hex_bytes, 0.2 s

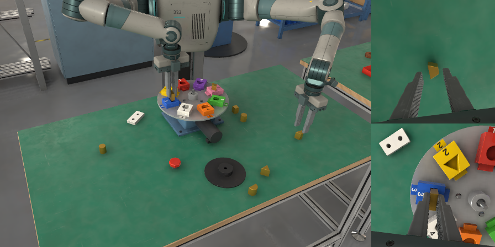R -41 736 1149, 0 100 0, 89 0 45, 13. L 488 835 1071, 0 100 0, 42 1 -91, 38. Base. Camera 1717, 1 61 79, 100 -2 0

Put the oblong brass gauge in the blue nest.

8027FD834800800800FFF800800800800800800B34800800800
